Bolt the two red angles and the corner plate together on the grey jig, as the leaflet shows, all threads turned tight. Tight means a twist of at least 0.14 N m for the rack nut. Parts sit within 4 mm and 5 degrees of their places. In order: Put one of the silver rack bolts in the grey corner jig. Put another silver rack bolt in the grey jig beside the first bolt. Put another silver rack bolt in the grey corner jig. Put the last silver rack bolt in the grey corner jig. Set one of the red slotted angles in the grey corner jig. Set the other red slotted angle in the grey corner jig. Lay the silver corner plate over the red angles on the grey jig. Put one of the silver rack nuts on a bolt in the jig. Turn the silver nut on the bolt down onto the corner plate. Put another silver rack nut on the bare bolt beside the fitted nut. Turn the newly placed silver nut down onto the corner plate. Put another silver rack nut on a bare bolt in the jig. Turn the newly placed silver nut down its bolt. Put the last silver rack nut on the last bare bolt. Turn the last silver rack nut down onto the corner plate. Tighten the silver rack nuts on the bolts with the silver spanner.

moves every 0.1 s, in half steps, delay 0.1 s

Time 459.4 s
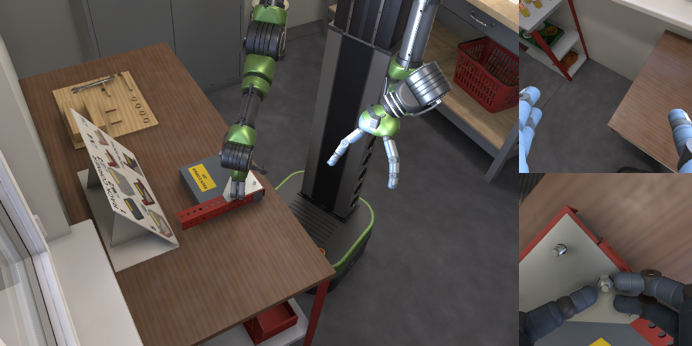C548 R500790491500600500487500401013t500484629i512516631m488514630e515693547 L570703435473577442416511553126t500575645i512426647m488426647e612714523

R503498497500388500500
R504498499500372500500
R504498499501366502500
R504498501501364502500
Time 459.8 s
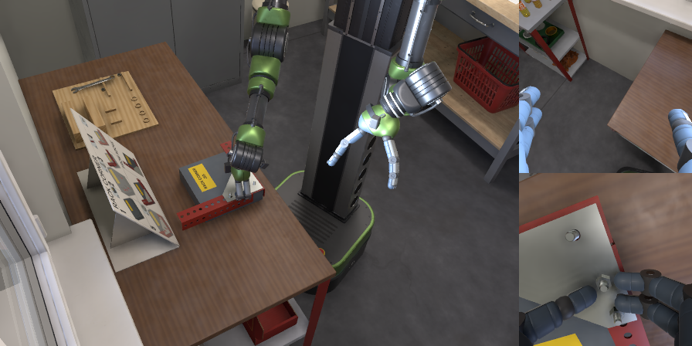C548 R500790490501600499533499406015t500483629i512516630m488515630e519696550 L569703435473577442416511553126t500575645i512426647m488426647e612714523

R504498501501364502500
R506498500501362502500
R507498502499362503500
R507498502499368503500t500504500i500496500m500496500
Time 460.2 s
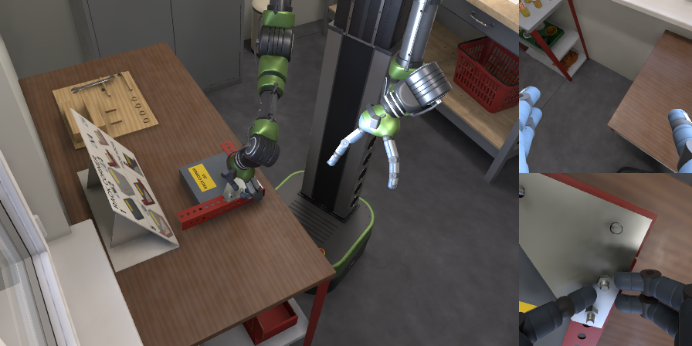C548 R500790489501600500587499450015t500483629i512516630m488515630e525703561 L570703435473577442416511553126t500575645i512426647m488426647e612714523

R504496505499404503500t500505500i500495500
R501496504t500505500m500495500
Rt500505500i500495500m500495500
R501500502500496500500t500505500i500498500m500495500
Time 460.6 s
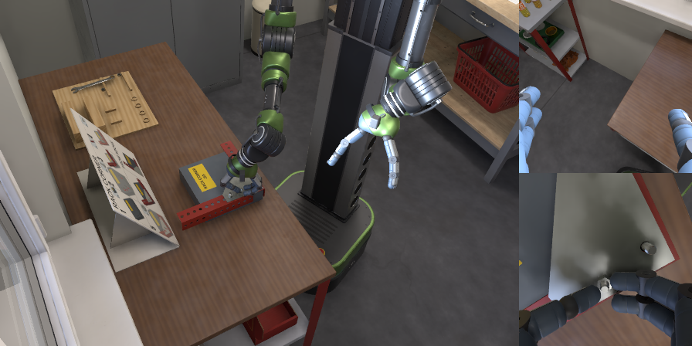C548 R501790489501600500600499505007t500488629i512512630m488512630e527709573 L569703435473577442416511553126t500575645i512426647m488426647e612714523

Rt500500501i500500499m500495500
R499500503500512500500t500499500i500500499m500495500
R497500503500552500500t500503498i500496498m500499499
R495500504500598500500t500505497i500495498
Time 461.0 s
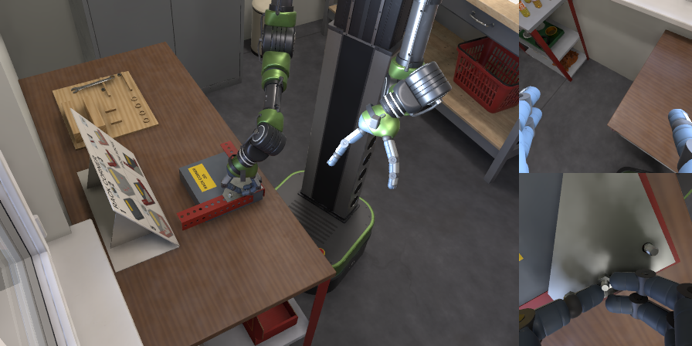C548 R501790489500600500600500506002t500490630i512512631m488506630e527709573 L569703435473577442416511553126t500575645i512426647m488426647e612714523

R493500504500636500500t500504498i500496499
R492500507500656500500i500496498m500500499
R492500509502664499500t500504498i500495498
R493500511502668499500m500499499
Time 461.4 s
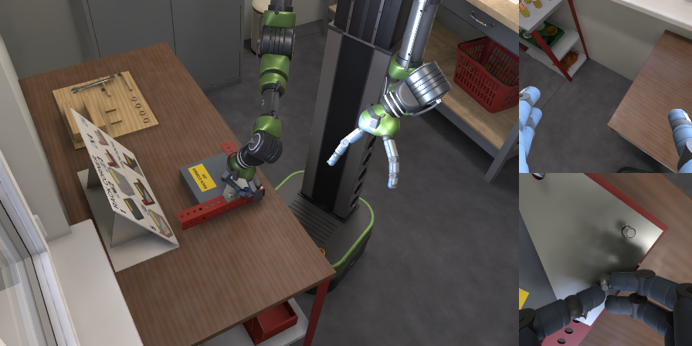C548 R500790489501600499587499451001t500491629i512512631m488506629e525704562 L569703435473577442416511553126t500575645i512426647m488426647e612714523

R496500512504668499500t500505498i500494497
R498498513504660499500t500504499i500495498
R499498511504622499500t500501499i500498499
Rt500499500i500501500m500501500
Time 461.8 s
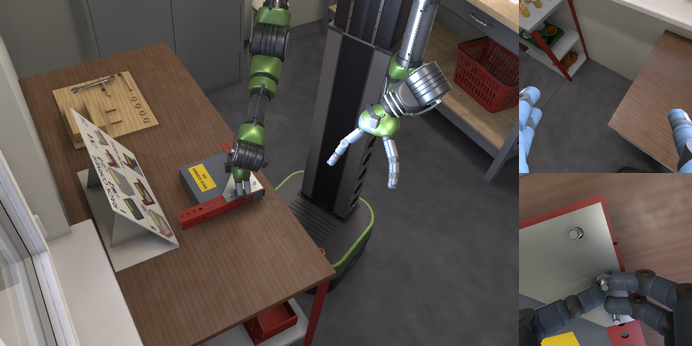C548 R499790490500600498520498402000t500491629i512512631m488505628e518695550 L569703435473577442416511553126t500575645i512426647m488426647e612714523

Rt500497500i500502500m500503501
R501498504500504500500t500496500i500504500m500505500
R501498502500464500500t500495500i500505500m500505500
R502498499498422501500t500495501i500502500m500507501
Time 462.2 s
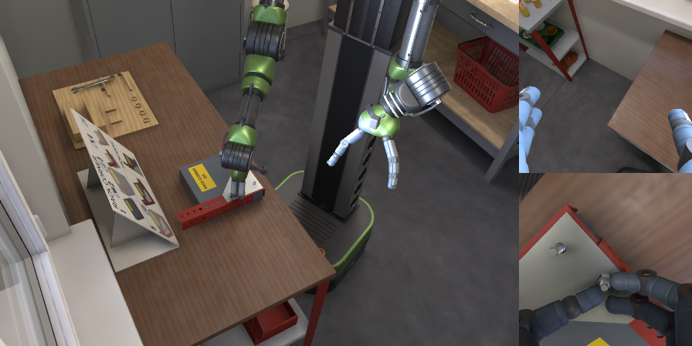C548 R499790491500600500489500401003t500489628i512513631m488507629e516693548 L569703435473577442416511553126t500575645i512426647m488426647e612714523

R501498497500390500500
R503498497500372500500m500505502
R503498497501366502500
R506498498501364502500t500499500
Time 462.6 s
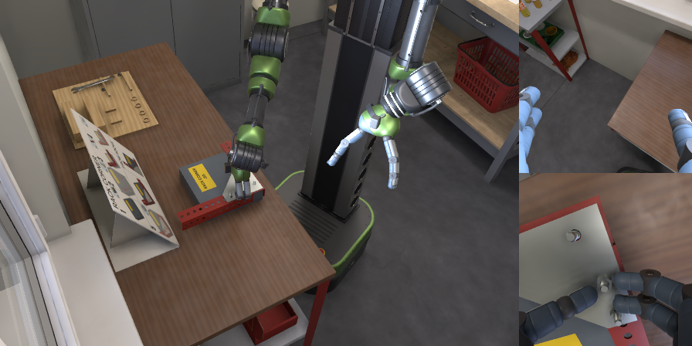C548 R500790490501600499534499406013t500484629i512516631m488514630e519696550 L570703435473577442416511553126t500575645i512426647m488426647e612714523

R506498500501364502500
R505498503501364502500
R506498504499364503500
R506498504499370503500t500504500i500495500m500496500
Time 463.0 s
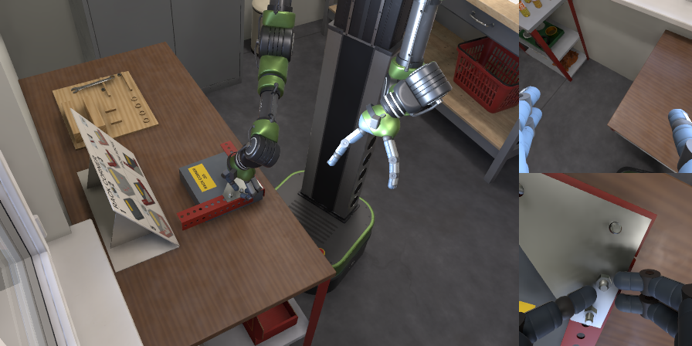C548 R501790489501600500587499450015t500483629i512516631m488516631e525703561 L570703435473577442416511553126t500575645i512426647m488426647e612714523

R504496505499404503500t500505500m500495500
Rt500505500i500495500m500495500
R501498502t500505500i500495500m500495500
R501500502500494500500t500505500i500499499m500495500
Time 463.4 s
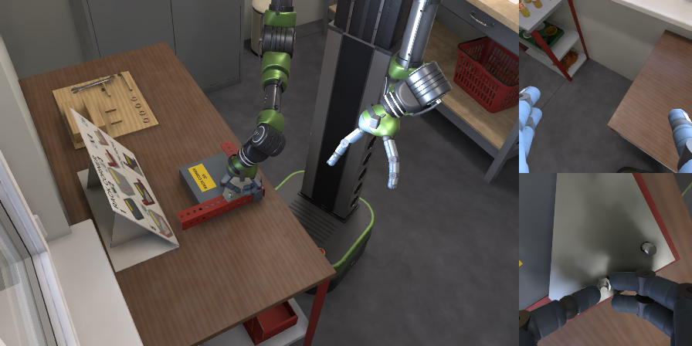C548 R501790489501600500600499502008t500487629i512512631m488512631e527709573 L569703435473577442416511553126t500575645i512426647m488426647e612714523

R500500500500502500500t500499500m500495500
R498500501500512500500t500501499i500497498m500500499
R497500503500552500500t500503498i500495498m500499499
R495500504500598500500t500507496i500493497m500497497
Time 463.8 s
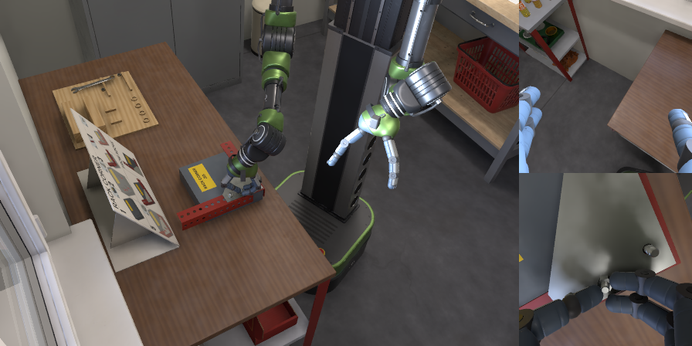C548 R501790489500600500600500507003t500489630i512512631m488507631e527709573 L569703435473577442416511553126t500575645i512426647m488426647e612714523

R493500504500638500500t500508495i500491496m500495497
R493500504500658500500
R492498507502666499500t500507496m500498499
R492498509502668499500
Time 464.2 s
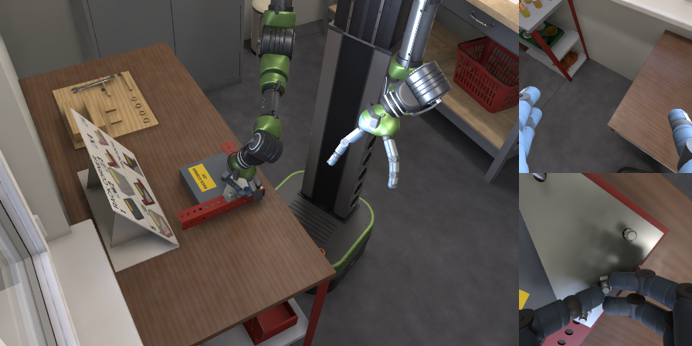C548 R500790490501600499587499452000t500490628i512512631m488503628e525704562 L569703435473577442416511553126t500575645i512426647m488426647e612714523

R494498508502670499500
R495498510504662499500t500505497i500493497
R497498509504622499500t500502499i500498499
R496498508504576499500t500499500i500501500m500501500
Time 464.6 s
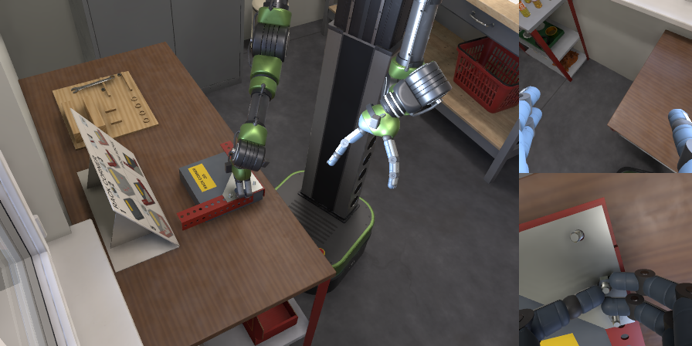C548 R500790490500600498520498402000t500490628i512512631m488503628e518695550 L570703435473577442416511553126t500575645i512426647m488426647e612714523

Rt500498500i500503500m500502500
Rt500496500i500504500m500504500
Rt500495500i500505500m500505500
Ri500502500m500509502
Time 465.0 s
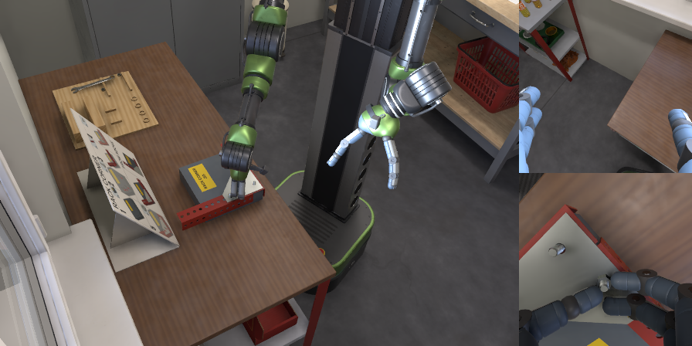C548 R499790491500600499489499401002t500489628i512513631m488504627e515693548 L569703435473577442416511553126t500575645i512426647m488426647e612714523

Rt500497500i500500499m500508502
Rt500498501m500507502
R501498502500494500500
R500498500500462500500m500502501
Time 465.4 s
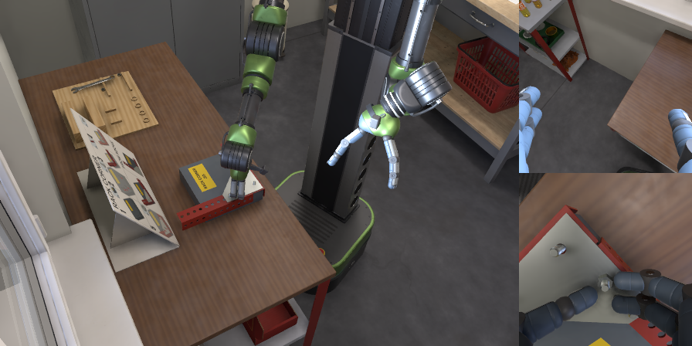C548 R499790491500600500487500401013t500484629i512516631m488513629e515693548 L570703435473577442416511553126t500575645i512426647m488426647e612714523

R501498497500422500500m500501501
R501498497498388501500
R503498497499372503500
R504498501501366502500
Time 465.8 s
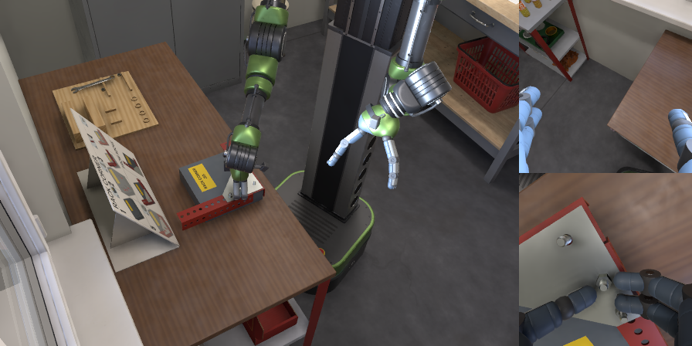C548 R499790490501600499517499401015t500483629i512516631m488515630e518694548 L569703435473577442416511553126t500575645i512426647m488426647e612714523

R506496500501364502500
R504498501501362502500
R506498500501362502500
R505498503499362503500
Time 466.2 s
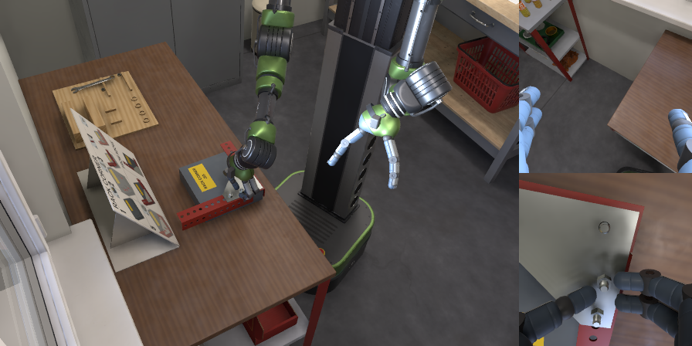C548 R500790489501600499576499436015t500483629i512516631m488515630e524701558 L570703435473577442416511553126t500575645i512426647m488426647e612714523

R505498503499370503500t500504500i500496500m500496500
R504498505499404503500t500505500i500495500m500495500
Rt500505500i500495500m500495500
Rt500505500i500495500m500495500
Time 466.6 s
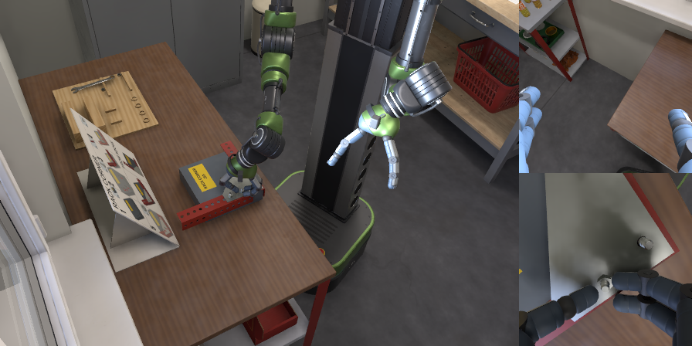C548 R501790489501600500600499498009t500486629i512513631m488513631e526708571 L569703435473577442416511553126t500575645i512426647m488426647e612714523

R501498502500496500500t500505500i500498500m500495500
Rt500499500i500500499m500495500
R499500503500512500500t500501500i500498499m500500499
R497500503500552500500t500503498i500495498m500499499
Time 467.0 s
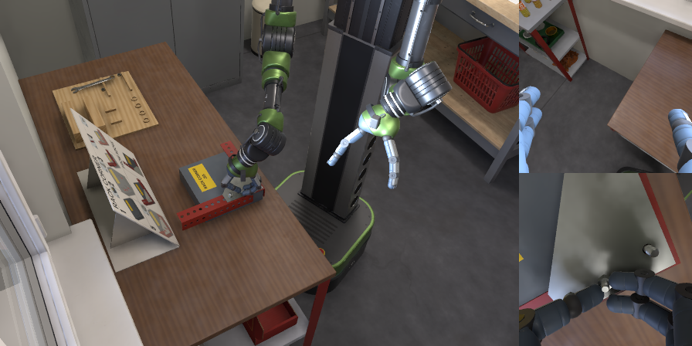C548 R501790489500600500600500507002t500490630i512512632m488507631e527709573 L569703435473577442416511553126t500575645i512426647m488426647e612714523

R495500504500598500500t500507496i500494497m500498498
R493500504500636500500t500508495i500492496m500496497
R491500505500656500500
R492498507502664499500
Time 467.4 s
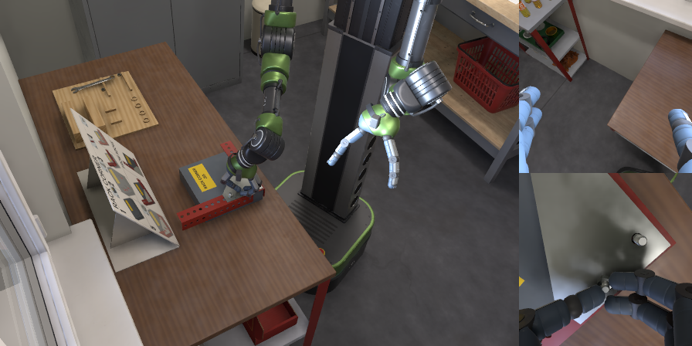C548 R501790489501600499595499470000t500491629i512512631m488505629e526706566 L569703435473577442416511553126t500575645i512426647m488426647e612714523

R492498509502668499500m500499500
R495498510502668499500i500491495
R497498511504662499500t500505497i500493496
R497498509504622499500t500502499i500498499
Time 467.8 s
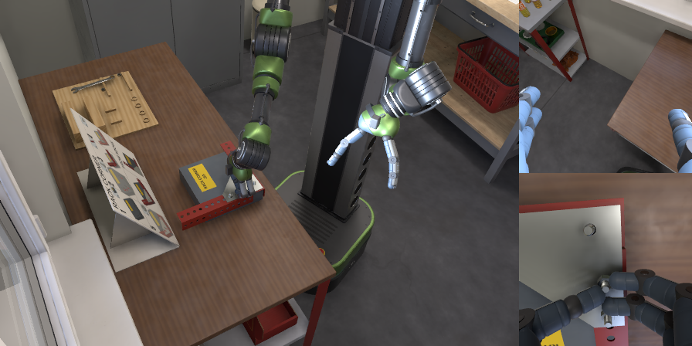C548 R500790490500600498540498408000t500491628i512512631m488503627e520697552 L569703435473577442416511553126t500575645i512426647m488426647e612714523

R498498507504576499500t500499500i500501500m500501500
R499498504502534499500t500498500i500502500m500503500
R501498504500506500500t500496500i500504500m500504500
R501498502500462500500t500495500i500505500m500505500
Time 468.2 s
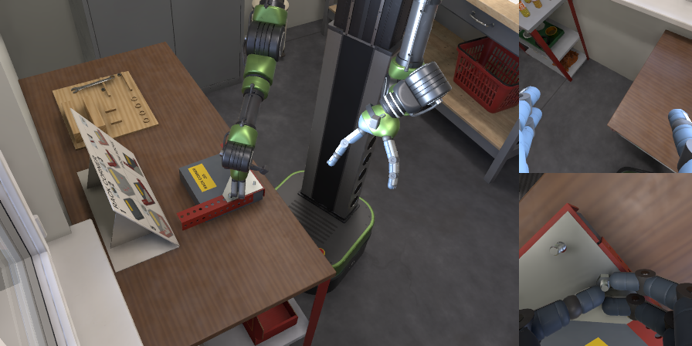C548 R499790491500600500489500401001t500490628i512513631m488504627e516693548 L569703435473577442416511553126t500575645i512426647m488426647e612714523

R502498499500422500500t500495501i500503500m500508502
R501498497500388500500t500496501i500501499m500508502
R503498497500372500500m500506502
R504498499500366500500m500504502
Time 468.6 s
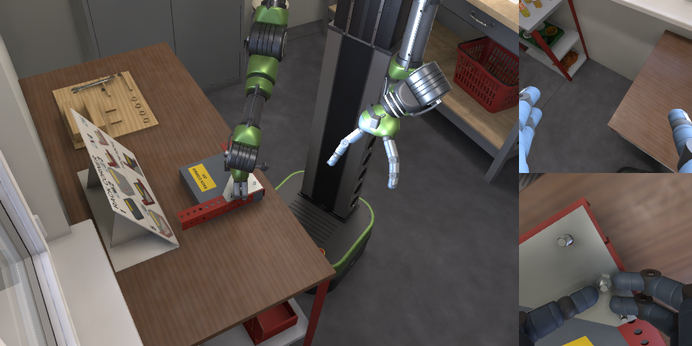C548 R500790490500600499517499402012t500485629i512516631m488512629e518694549 L569703435473577442416511553126t500575645i512426647m488426647e612714523

R506496498501364502500
R506496500501364502500
R507496502499364503500
R505498503499364503500
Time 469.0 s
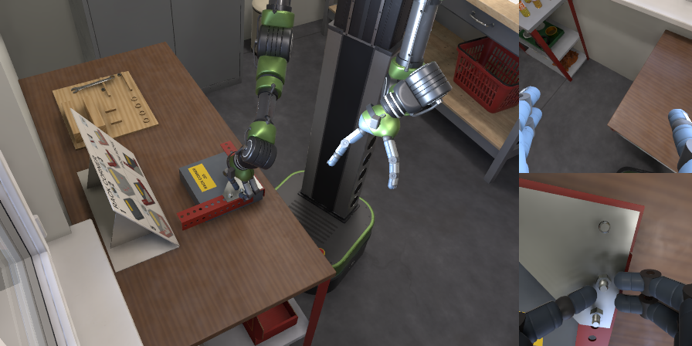C548 R500790489501600499577499436015t500484629i512516630m488515631e524701558 L570703435473577442416511553126t500575645i512426647m488426647e612714523

R506498504499370503500t500504500i500496500m500496500
R503498503499404503500t500505500i500495500m500495500
Ri500495500m500495500
R501498502499478503500t500505500i500495500m500495500
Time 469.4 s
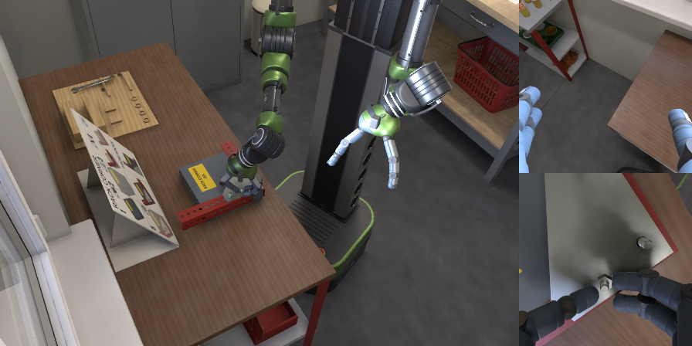C548 R501790489501600500600499498009t500486629i512514631m488513631e526708571 L569703435473577442416511553126t500575645i512426647m488426647e612714523

Rt500505500i500499500m500495500
R499500503500502500500t500505500i500500499m500495500
R499500503500512500500t500501499i500498498m500499499
R497500505499552498500t500503497i500494497m500499498
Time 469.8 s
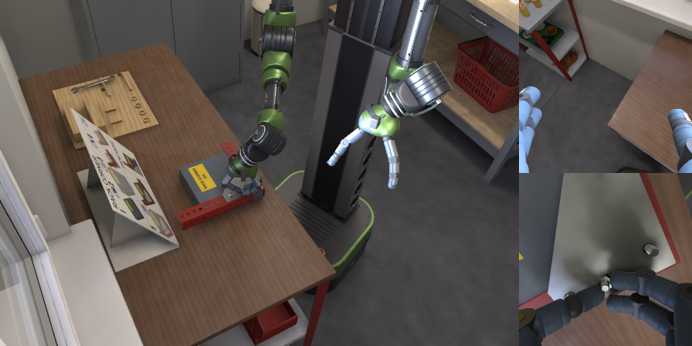C548 R501790489500600500600500507001t500491630i512513632m488507631e527709573 L569703435473577442416511553126t500575645i512426647m488426647e612714523

R496500506499598498500t500505496i500491496m500497497
R493500504500636500500t500506495m500496497
R492500507502656499500t500506496
R492498509502664499500m500498499
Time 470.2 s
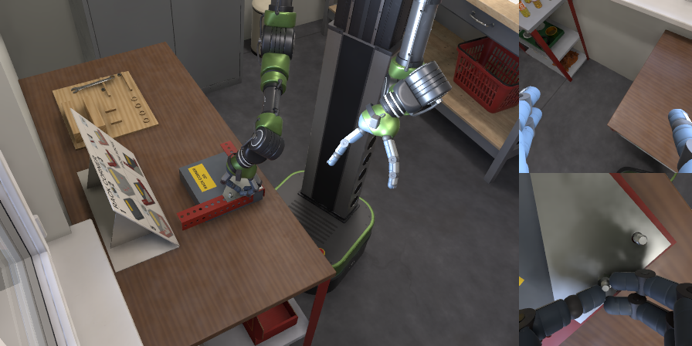C548 R501790489501600499598499479000t500491628i512512631m488505628e526706566 L569703435473577442416511553126t500575645i512426647m488426647e612714523

R493498511502668499500m500499500
R496498512504668499500
R497498511504660499500t500505497i500494497
R499498511504620499500t500502499i500498499
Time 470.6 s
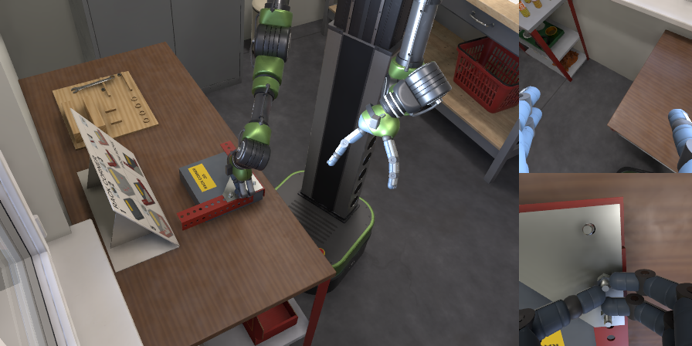C548 R500790490500600498540498408000t500491628i512512631m488503627e520697552 L569703435473577442416511553126t500575645i512426647m488426647e612714523

R501498508504574499500t500499500i500501500m500501500
R500498506502536499500t500498500i500502500m500503500
R501498504t500496500i500504500m500504500
Rt500495500i500505500m500505500
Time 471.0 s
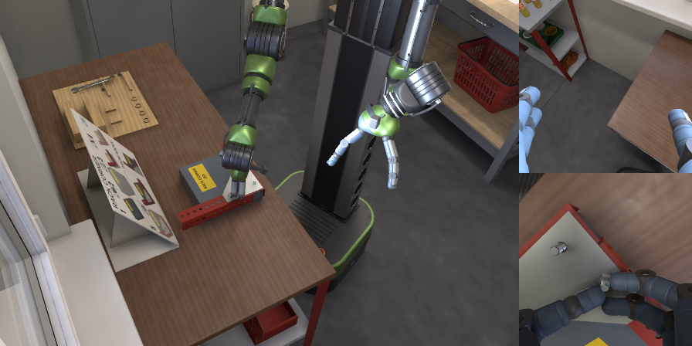C548 R499790491500600500491500400000t500491628i512512631m488503627e516693548 L569703435473577442416511553126t500575645i512426647m488426647e612714523

Rt500495501i500502500m500509502
Rt500496501m500508502
Rm500507502
R499498503500492500500m500504502
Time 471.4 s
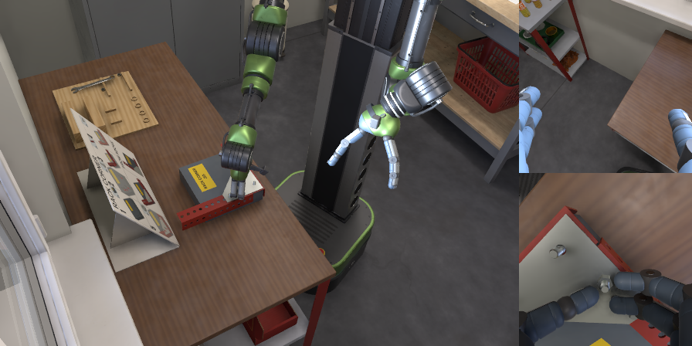C548 R500790491500600500487500401012t500485629i512516631m488512629e515693547 L570703435473577442416511553126t500575645i512426647m488426647e612714523

R500498500500460500500
R501498497500420500500
R503498497498388501500
R503496497498372501500
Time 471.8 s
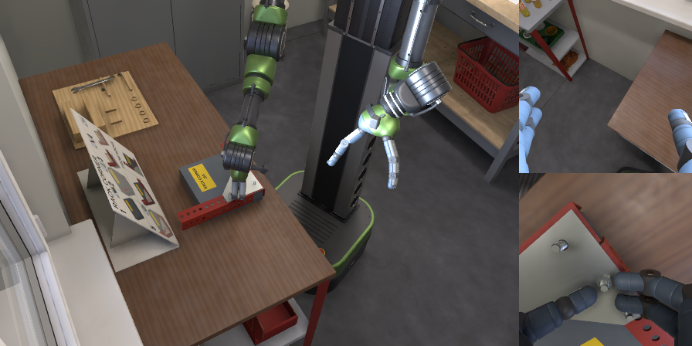C548 R499790491500600500501500400014t500484629i512516631m488515631e516693547 L569703435473577442416511553126t500575645i512426647m488426647e612714523

R504498501501366502500
R504496501501364502500 L499498504
R504498501501362502500
R504498501501362502500
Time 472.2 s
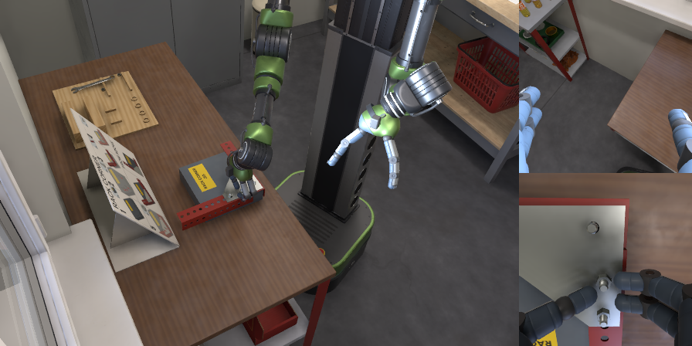C548 R500790490501600499564499423014t500484629i512516631m488515631e522699555 L570703435473577442416511553126t500575645i512426647m488426647e612714523

R507498502501362502500
R506498504499370503500t500503501i500496500m500496500
R504498505499404503500t500504501i500495500m500495500
Rt500505500i500495500m500495500
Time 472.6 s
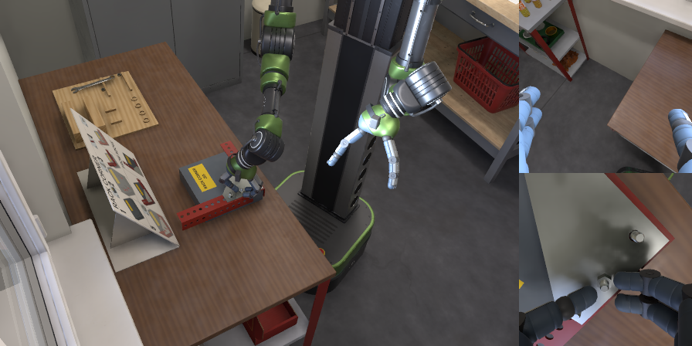C548 R501790489501600500599499484013t500484629i512515631m488515631e526707568 L569703435473577442416511553126t500575645i512426647m488426647e612714523

R501498502499478503500t500505500i500495500m500495500
R501498502t500505500i500500499m500495500
R500498500500502500500t500501500i500500499m500495500
R501500502500512500500i500498499m500500499
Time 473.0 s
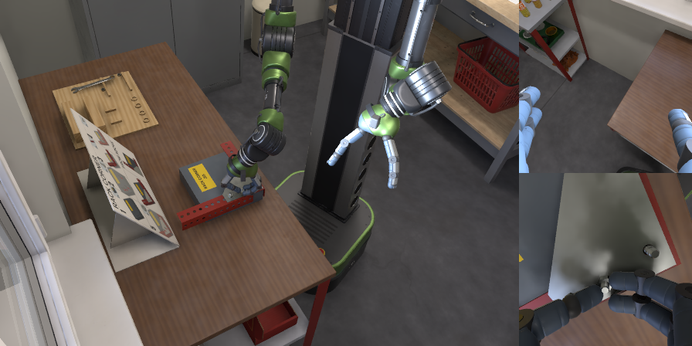C548 R501790489500600500600500508003t500490630i512512632m488509631e527709573 L569703435473577442416511553126t500575645i512426647m488426647e612714523

R499500503499552498500t500503497i500495498m500499498
R495500504499598498500t500507496i500493497m500497498
R493498504500636500500t500508494i500492496m500496497
R491498505502658499500t500508495
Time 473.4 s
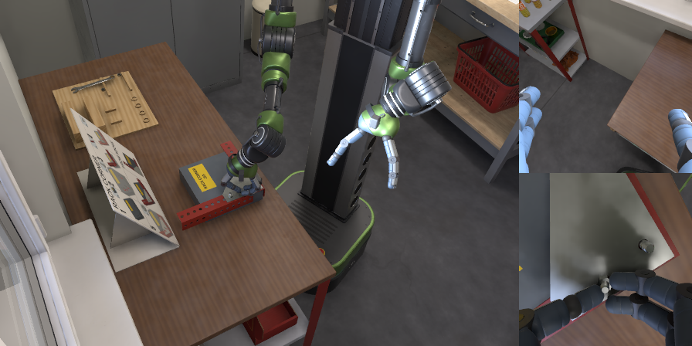C548 R501790489501600499599499488002t500490629i512512631m488506629e526708570 L569703435473577442416511553126t500575645i512426647m488426647e612714523

R492498507503666501500m500498499
R492498509502668499500
R495498510503668501500
R495498510504662499500t500506497i500494497
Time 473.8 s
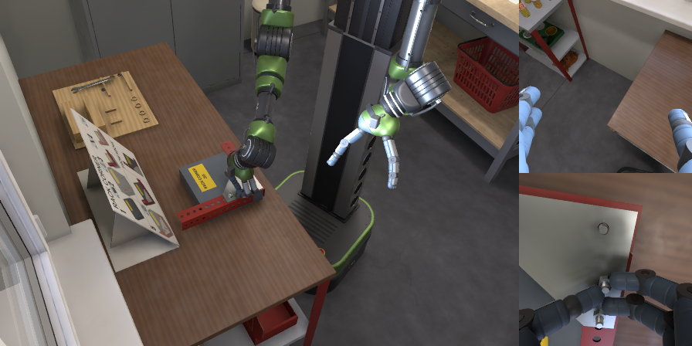C548 R500790490501600498559498419000t500490629i512512631m488503627e522699555 L569703435473577442416511553126t500575645i512426647m488426647e612714523

R497498509504622499500t500502499i500498499
R496498508504576499500t500499500i500501500m500501500
R497498505t500497500i500502500m500503500
R499498504500506500500t500496500i500504500m500504500
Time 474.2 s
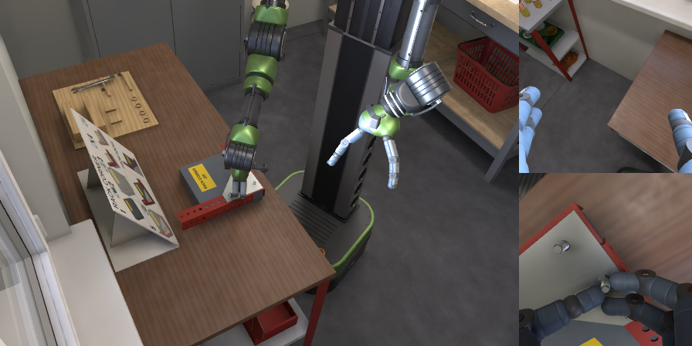C548 R500790491500600499493499400000t500490629i512512631m488503627e516693548 L569703435473577442416511553126t500575645i512426647m488426647e612714523

R501498502500464500500t500495500i500505500m500505500
R502496499500422500500t500496501i500502500m500509502
R503498497500390500500t500497501
R503498497500372500500m500506503
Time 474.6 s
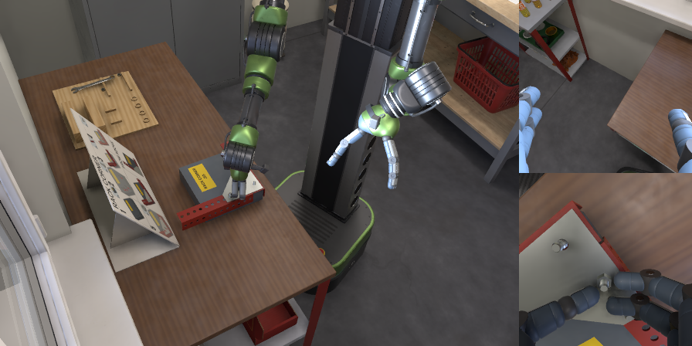C548 R499790491500600499502499400010t500485629i512516631m488509628e517693548 L569703435473577442416511553126t500575645i512426647m488426647e612714523

R503498497501366502500m500504502
R504498499501364502500t500499500
R504498501499364503500
R507498502501364502500
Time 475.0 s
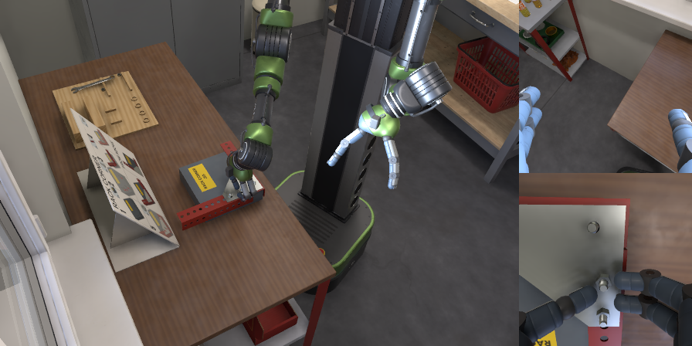C548 R500790489501600499564499423014t500484629i512516631m488515630e522699555 L569703435473577442416511553126t500575645i512426647m488426647e612714523

R508498504499364503500
R506496504499370503500t500504500i500495500m500496500
R504496505499404503500t500505500m500495500
Rt500505500i500494500m500495500
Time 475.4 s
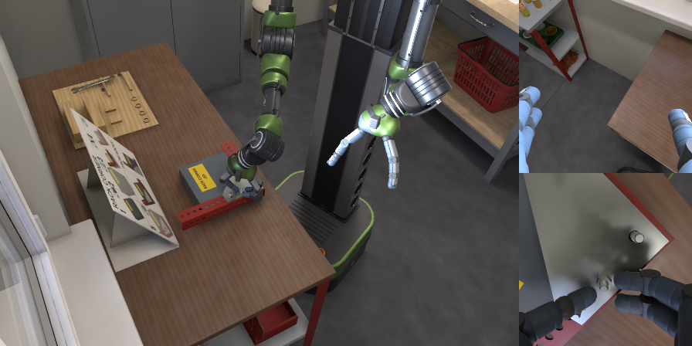C548 R501790489501600500597499475015t500483629i512516631m488515631e526707568 L569703435473577442416511553126t500575645i512426647m488426647e612714523

R501498502t500505500i500494500m500495500
R501500502500496500500t500505500i500499499m500495500
Rt500503500m500495500
R498500501500512500500t500501499i500497498m500500499
